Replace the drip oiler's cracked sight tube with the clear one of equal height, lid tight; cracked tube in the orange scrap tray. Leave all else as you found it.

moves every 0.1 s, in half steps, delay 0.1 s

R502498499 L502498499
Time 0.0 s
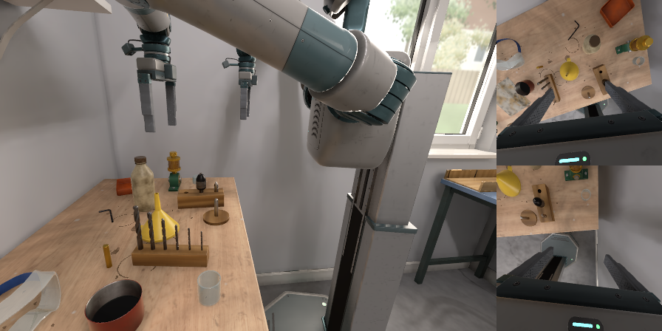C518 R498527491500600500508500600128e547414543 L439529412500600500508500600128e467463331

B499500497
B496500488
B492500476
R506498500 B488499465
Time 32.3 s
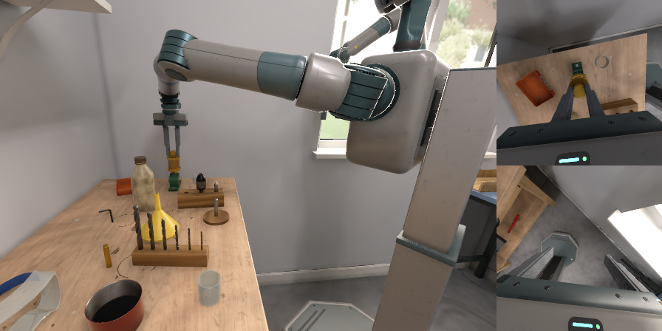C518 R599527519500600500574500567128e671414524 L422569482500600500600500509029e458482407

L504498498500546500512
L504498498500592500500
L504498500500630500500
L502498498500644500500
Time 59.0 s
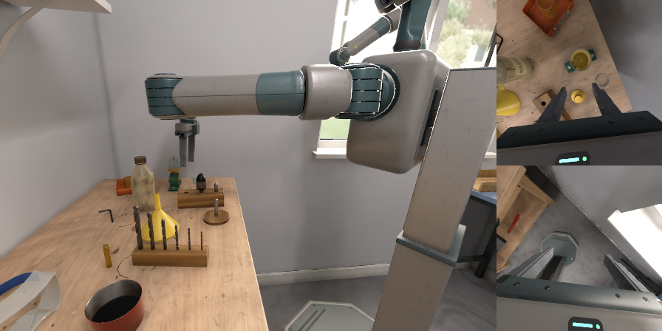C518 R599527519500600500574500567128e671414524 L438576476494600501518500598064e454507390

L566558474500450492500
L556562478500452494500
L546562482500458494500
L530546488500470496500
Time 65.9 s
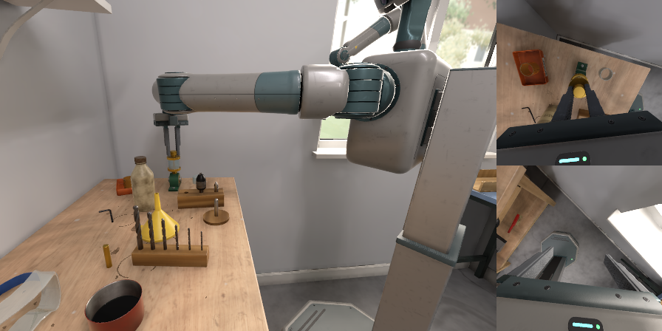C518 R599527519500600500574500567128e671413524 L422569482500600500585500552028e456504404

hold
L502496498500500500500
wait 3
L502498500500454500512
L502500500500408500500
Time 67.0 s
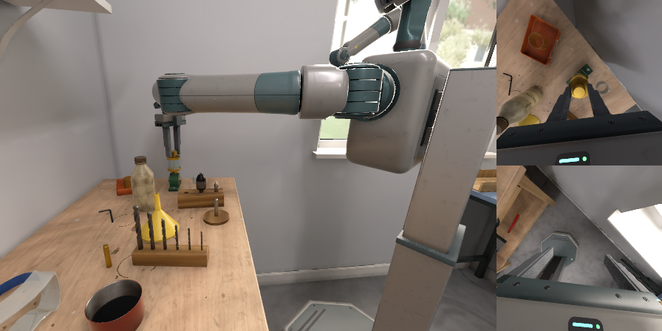C518 R599527519500600500574500567128e671413524 L422569482500600500534500594040e456504404

L502498498500350500500
L504498498500350500500
L504496498500350500500
L504496498500348500500
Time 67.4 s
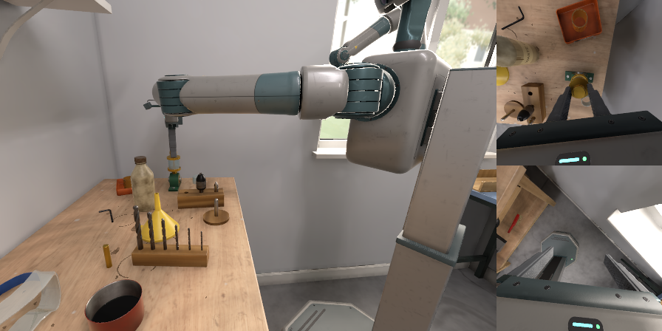C518 R599527519500600500574500567128e671413524 L422569482500600500454500589040e456505404

L502498498500348500500
L502498498500348500500
L502498500500350502500
L502498500500350502500
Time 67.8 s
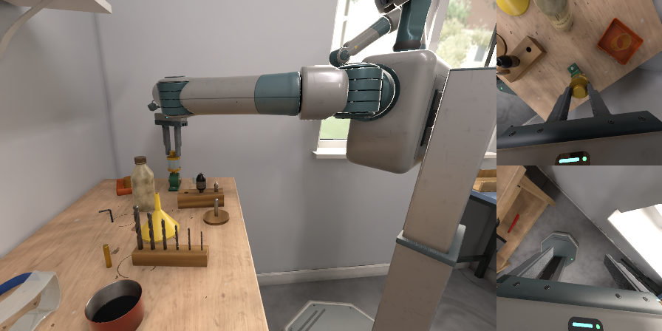C518 R599527519500600500574500567128e671413524 L422569482501600500406501535040e456506404

L502498500500350500500
L502498498500350500500
L502496498500348500500
L502496498500348500500
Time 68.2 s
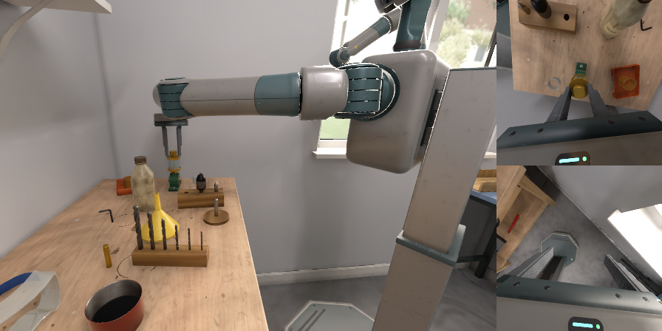C518 R599527519500600500574500567128e671413524 L422569482500600500416500446040e456507404

L502496500500350500500
L502498498500350500500
L504498498500350500500
L504498498500350500500e500500508
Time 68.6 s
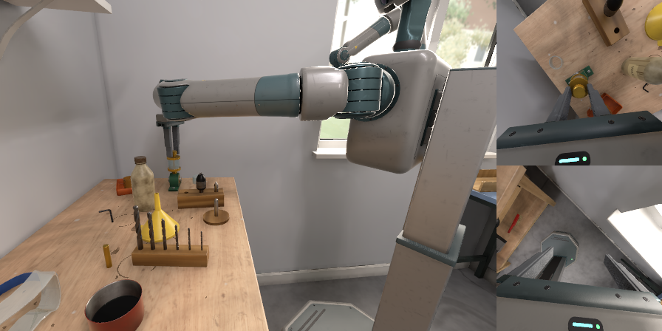C518 R599527519500600500574500567128e671413524 L422569482500600500483500401040e456508404

L502498500500350500500
L502496500500348500500
L502496500500348500500
L504498498500348500500
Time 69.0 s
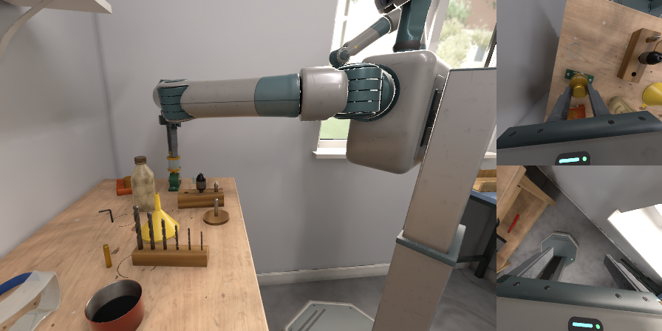C518 R599527519500600500574500567128e671414524 L422569482500600500561500421040e456508404

L502498498500350500500
L502498498500358500500
L502496498500396500500
L502498498500440500500
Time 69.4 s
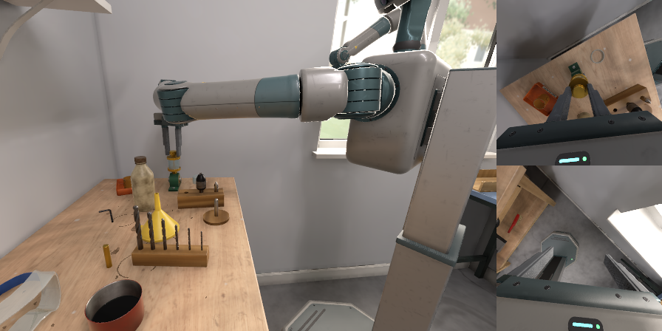C518 R599527519500600500574500567128e671414524 L422569482500600500599500489040e456510404

hold
hold
hold
hold
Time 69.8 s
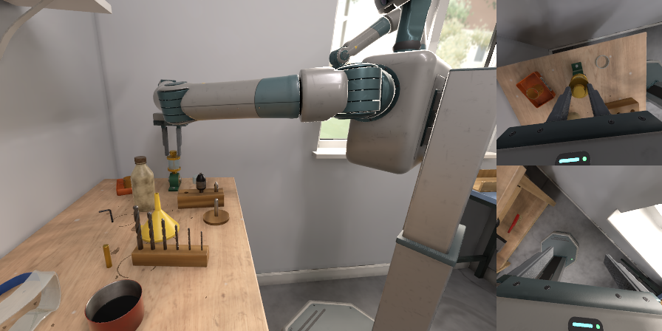C518 R599527519500600500574500567128e671414524 L422569482500600500600500507040e456510404

L504498500500546500460
L504498500500592500500
L504496500500628500500
L504496500500642500500
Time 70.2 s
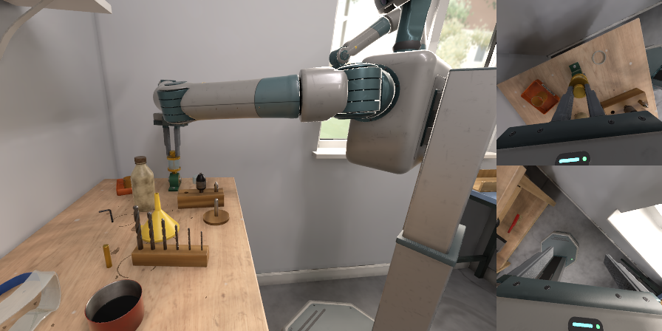C518 R599527519500600500574500567128e671414524 L422569482500600500599500488029e456510404

L504496500500648500500
L504496500500650502500
L504496500500652502500
L504496498500652502500
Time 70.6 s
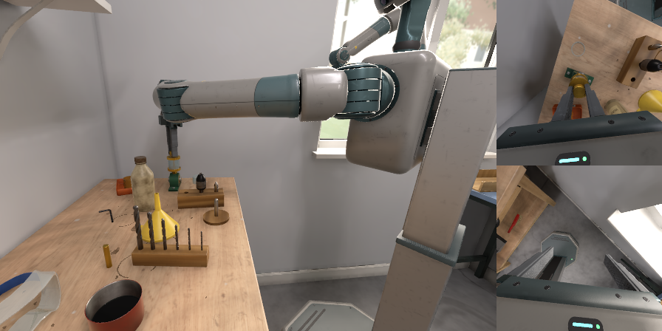C518 R599527519500600500574500567128e671414524 L422569482500600500553500415028e456509404

L504496498500652502500
L504496498500652500500
L504496498500652500500
L504496498500652500500
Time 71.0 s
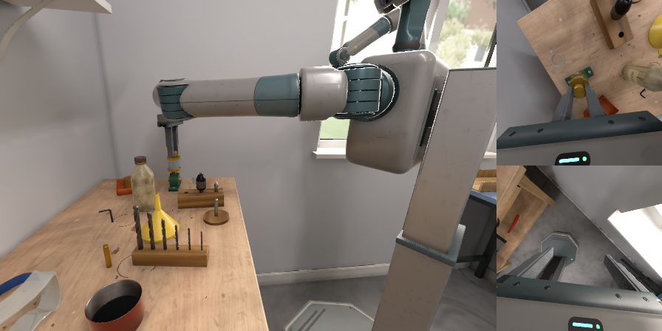C518 R599527519500600500574500567128e671414524 L422569482500600500483500402028e456508404

L504496498500650500500
L504496498500650500500
L504496498500652500500
L504496498500652500500
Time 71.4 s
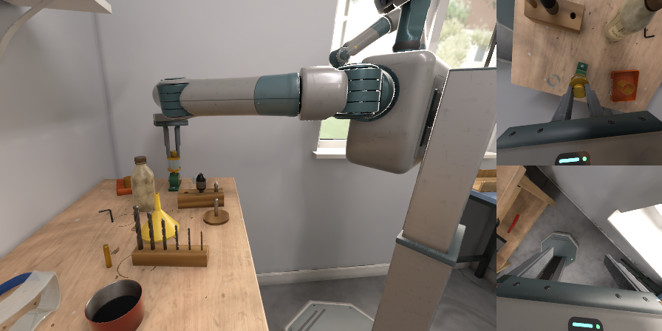C518 R599527519500600500574500567128e671414524 L422569483500600500416500446028e456507404

L504496498500652500500
L504496498500652500500
L504496498500652500500
L504496498500650500500
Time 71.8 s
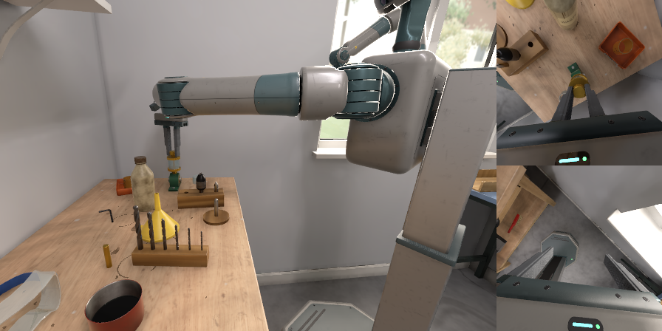C518 R599527519500600500574500567128e671414524 L422569483500600500407500536028e456506404

L504496498500650500500
L502496498500650500500
L502496498500652500500
L502496498500652500500
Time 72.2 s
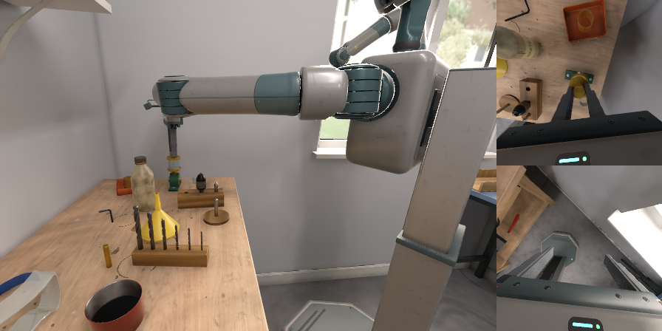C518 R599527519500600500574500567128e671414524 L422569482500600500464500593028e456506404

L502496498500650500500
L502496498500650500500
L502496498500650500500
L502496498500644500500
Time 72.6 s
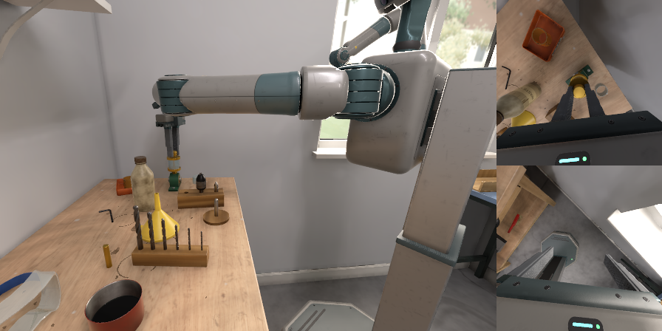C518 R599527519500600500574500567128e671414524 L422569482500600500535500594028e456505404

L502496500500606500500
hold
hold
hold
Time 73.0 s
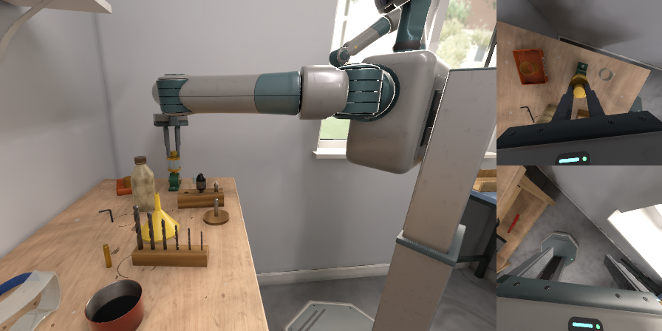C518 R599527519500600500574500567128e671414524 L422569482500600500585500553028e456505404

hold
hold
L502496500500454500512
L502496500500408500500
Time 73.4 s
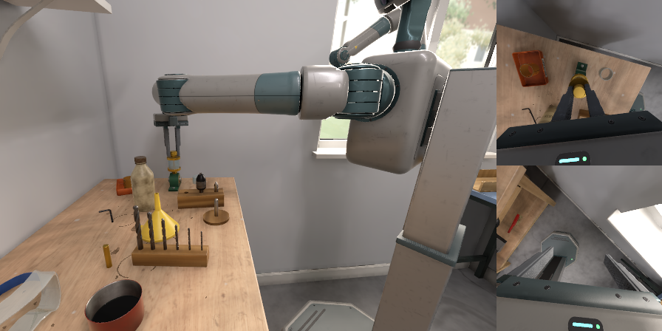C518 R599527519500600500574500567128e671414524 L422569482500600500585500553029e456505404

L504498498500372500500
L504498498500358500500e502496502
L504498498500352500500
L502498498500350500500
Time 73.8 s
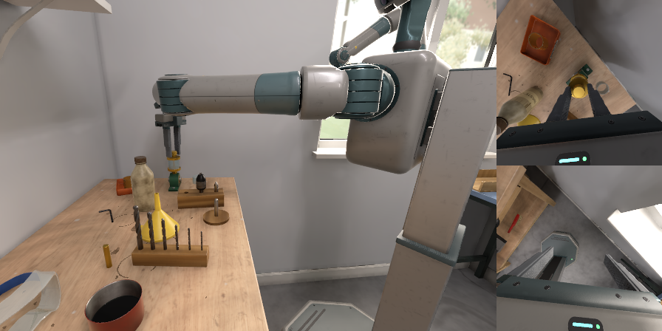C518 R599527519500600500574500567128e671414524 L422569483500600500534500594040e456505404

L502498498500350500500
L502498498500350500500
L502498498502350500500
L502498498502350500500
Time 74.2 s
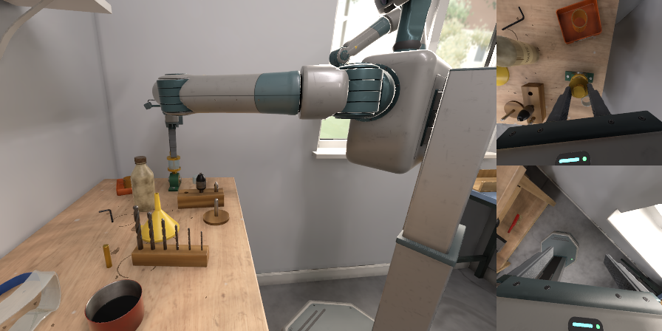C518 R599527519500600500574500567128e671413524 L422569482500600500464500593040e456505404

L502498498502348500500
L504496498500348500500
L504498498500348500500
L504498498500350500500
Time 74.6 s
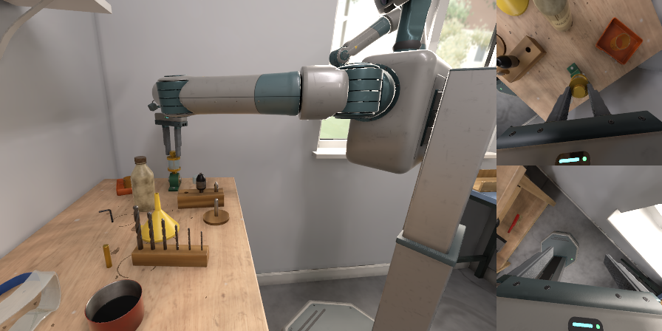C518 R599527519500600500574500567128e671413524 L422569482500600500403500526040e456506404

L502498498500350500500
L502498500500350500500
L502498500500350500500
L502498500500350500500
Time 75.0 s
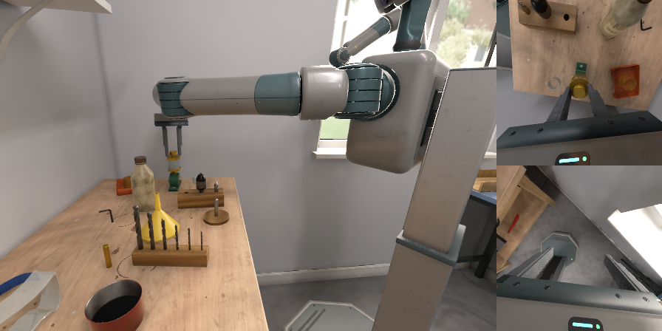C518 R599527519500600500574500567128e671413524 L422569482500600500416500446040e456506404

L502498498500350500500
L502496498500348500500
L502496498500348500500
L502498498500348500500
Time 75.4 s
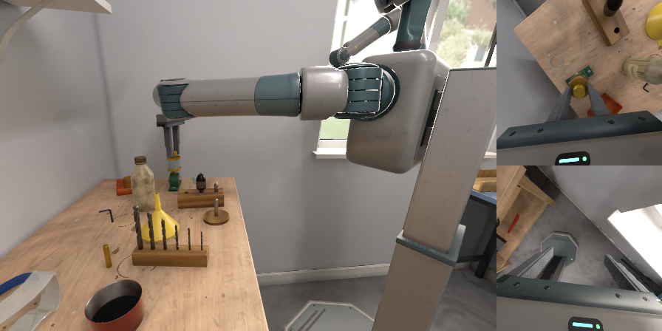C518 R599527519500600500574500567128e671413524 L422569482500600500483500401040e456508404

L502498498500350500500
L504498500500350500500
L504498500500350500500
L504498500500350500500
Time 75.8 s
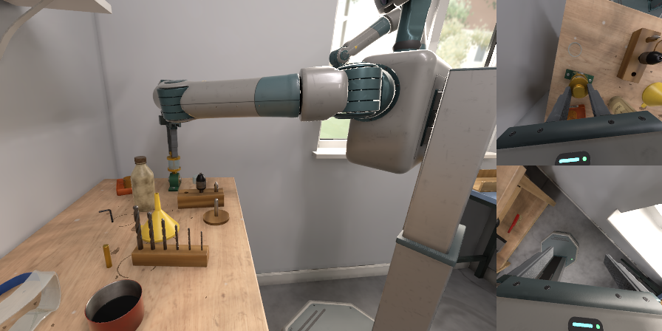C518 R599527519500600500574500567128e671413524 L422569482500600500561500421040e456509404

L502498498500350500500
L502496498500356500500
L502498498500394500500
hold
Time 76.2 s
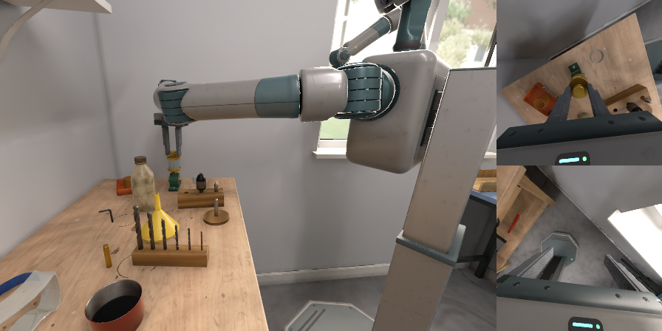C518 R599527519500600500574500567128e671413524 L422569482500600500599500489040e456510404

hold
hold
hold
hold
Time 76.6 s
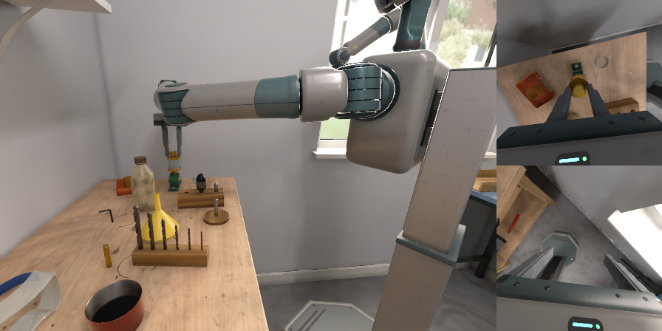C518 R599527519500600500574500567128e671413524 L422569482500600500600500507040e456511404

L502498498500546500460
L502498498500592500500
L504496500500628500500
L504496500500642500500
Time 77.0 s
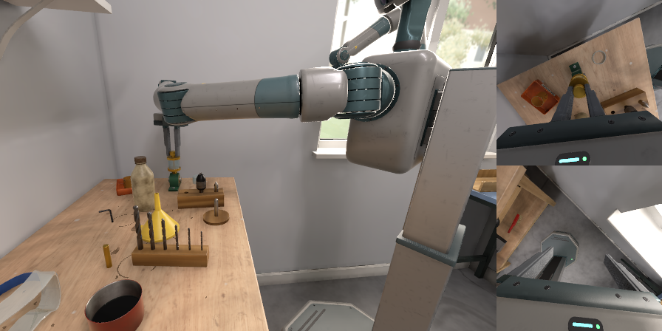C518 R599527519500600500574500567128e671413524 L422569482500600500598500479029e456510404

L504496500500648500500
L504496498500650500500
L504496498500650500500
L504496498500650500500
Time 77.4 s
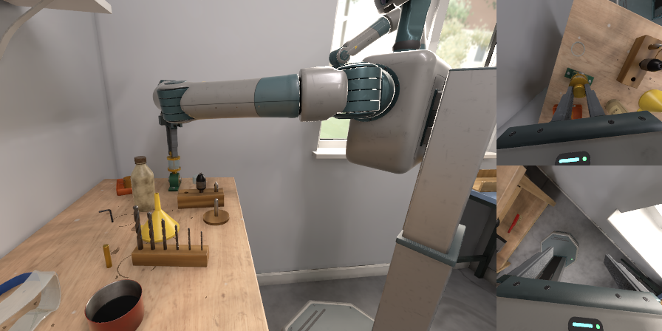C518 R599527519500600500574500567128e671413524 L422569482500600500552500415028e456509404

L504496498500652502500
L504496498500652502500
L504496498500652502500
L504496498500650500500
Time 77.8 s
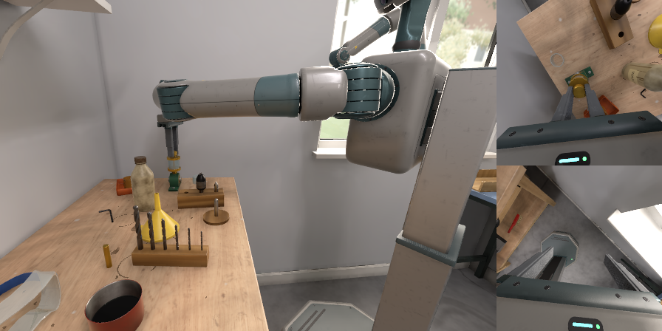C518 R599527519500600500574500567128e671413524 L422569482500600500472500404028e456508404

L504496498500650500500
L504496498500650500500
L504496498500652500500
L504496498500652500500
